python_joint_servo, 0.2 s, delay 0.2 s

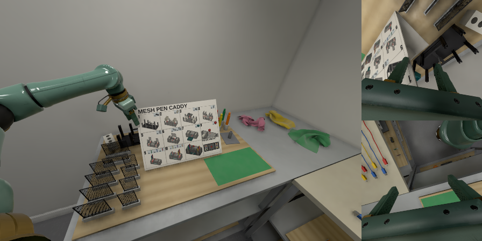R joints 125 64 -103 110 147 -121 52, 430 -328 278, -1 0 -100, -57 82 0, 110. L joints 117 72 -104 96 126 -100 36, 496 430 230, 20 -6 -98, 32 95 0, 57. Torso joints 332. Base. Camera 149 34 547, 76 33 -56, 39 -92 0
right.servo_j([2.183, 1.113, -1.801, 1.911, 2.570, -2.114, 0.905])
right.gripper.move(0.110)
left.servo_j([2.049, 1.264, -1.815, 1.680, 2.201, -1.739, 0.620])
left.gripper.move(0.057)
torso.move(0.332)
base.move(0.000, 0.000, 0.000)

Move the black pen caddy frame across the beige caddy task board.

right.servo_j([2.184, 1.116, -1.801, 1.913, 2.571, -2.115, 0.905])
left.servo_j([1.926, 1.081, -1.773, 1.206, 2.220, -1.697, 0.306])
left.gripper.move(0.024)
